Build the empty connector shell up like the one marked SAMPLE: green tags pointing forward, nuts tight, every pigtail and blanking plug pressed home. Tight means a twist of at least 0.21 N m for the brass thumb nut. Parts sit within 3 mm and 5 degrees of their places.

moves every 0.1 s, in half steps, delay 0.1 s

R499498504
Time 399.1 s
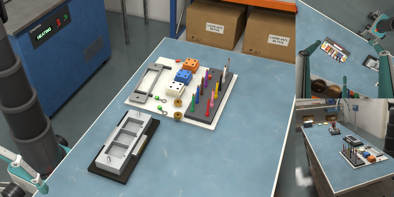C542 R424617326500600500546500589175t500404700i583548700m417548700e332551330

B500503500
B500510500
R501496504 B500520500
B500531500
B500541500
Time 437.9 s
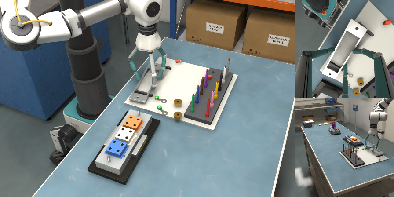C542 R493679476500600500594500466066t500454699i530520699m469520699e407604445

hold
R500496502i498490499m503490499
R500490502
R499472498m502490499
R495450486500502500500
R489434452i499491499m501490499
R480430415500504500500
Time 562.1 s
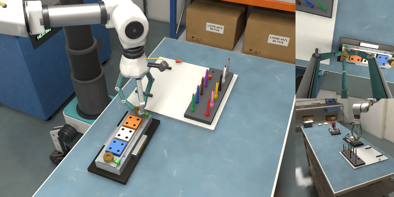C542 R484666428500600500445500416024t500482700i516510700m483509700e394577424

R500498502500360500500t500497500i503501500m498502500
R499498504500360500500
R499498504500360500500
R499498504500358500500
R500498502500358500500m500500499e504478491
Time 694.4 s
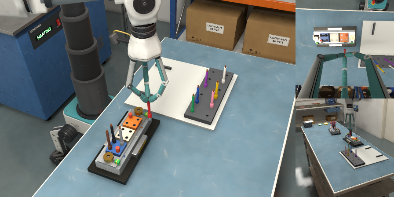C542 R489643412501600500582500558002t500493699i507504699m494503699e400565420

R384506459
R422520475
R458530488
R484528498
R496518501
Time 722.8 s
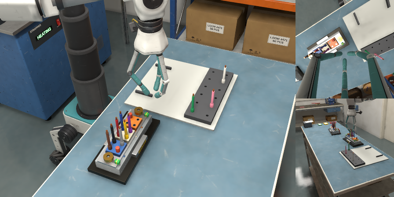C542 R498645424500600500600500509020t500484699i514509699m486508699e404571422

R623510602498502500500e623530545
R623510602
R623512602
R621512602
R621512602500502498500
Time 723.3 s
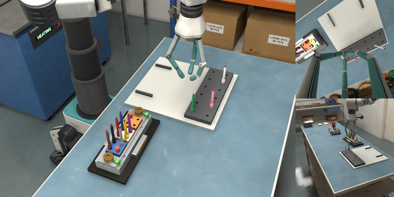C542 R525648445499600500600501508020t500484699i514509699m486508699e432578432

R621514602
R620516599499502498500
R611522593
R597526583
R566534557e561494569
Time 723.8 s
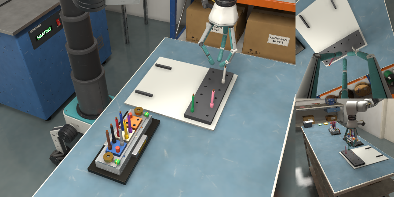C542 R551652465499600500600501507020t500484699i514509699m486508699e458579451

R534538531
R510532511
R501520504
hold
hold
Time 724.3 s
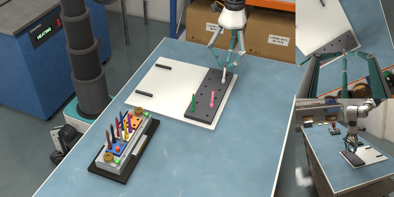C542 R558659470500600500600500507020t500484699i514509699m486508699e466580461

hold
hold
R498506501500502500500t500502500i499499500m502499500
R498514501t500504500i497498500m504498500
R497516503i497498500m504498500
Rt500504500i497498500m504498500
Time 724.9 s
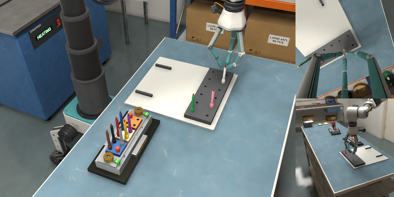C542 R557661470500600500600500506016t500486699i513508699m488507699e466580461

Rt500504500i497498500m504498500
Rt500504500i497498500m504498500
Rt500504500i497498500m504497500
R500492502t500504500i497498500m500499500
R500472502t500501500i499500500m501499500
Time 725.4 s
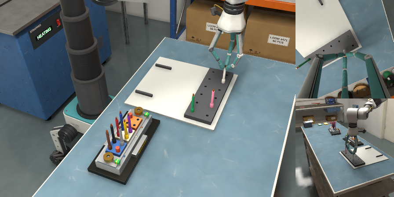C542 R557662471500600500600500506005t500492699i508505699m493505700e466581462

R494450499t500502499i497498499m505497498
R473438485
R444442468t500503499i496498498m506497498
R410456445502498500500m504497498
R388468429e398502403
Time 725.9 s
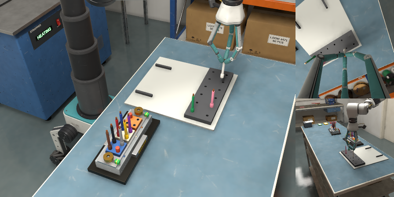C542 R552652467500600499600500506002t500493699i507504699m494504699e458580452

R372476417
R368478416
R368480416500498502500
R368480418
R370480419500498502500
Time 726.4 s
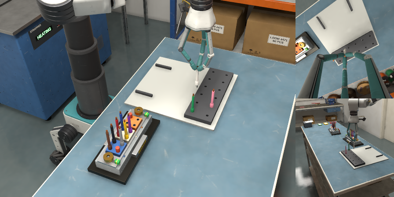C542 R528648451501600500600499507002t500493699i507504699m494504699e437580436

R370480419
R370480417501498502500m505498499
R368480416
R368480416500498502500e367442461
R372482419
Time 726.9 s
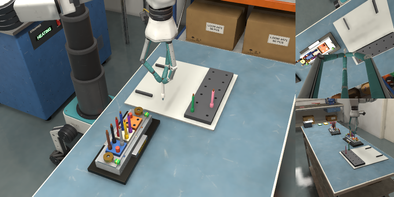C542 R500644433501600500600499508002t500493699i507504699m494504700e408574424

R382490426500498500500
R398502438
R432520459
R464534479500500502500
R489532495
